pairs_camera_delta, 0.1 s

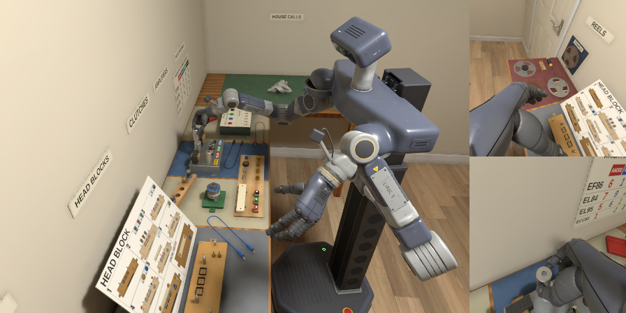R -181 -124 1518, -41 88 23, -63 -46 63, 13, tips 15 27 124, 15 64 125, 6 44 63, -10 42 56, -21 41 52. L 96 127 762, -69 35 64, 20 -75 63, 96, tips 15 12 123, 21 -106 124, 4 -106 125, -13 -107 122, -28 -104 102. Base. Camera 972, -1 -81 -59

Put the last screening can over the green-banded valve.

R: position x=+42 y=-23 z=+13 rotation rx=+0.2 ry=+3.9 rz=+2.3 grip=-13 thumb thumb_x=+1 thumb_y=+15 thumb_z=-4 index index_x=+2 index_y=-14 index_z=-4 middle middle_x=+0 middle_y=+1 middle_z=-1 ring ring_x=+0 ring_y=+2 ring_z=-1 little little_x=+0 little_y=+1 little_z=-1 | L: position x=+0 y=+0 z=+0 | base forward=+0 left=+0 turn_left=+0.0
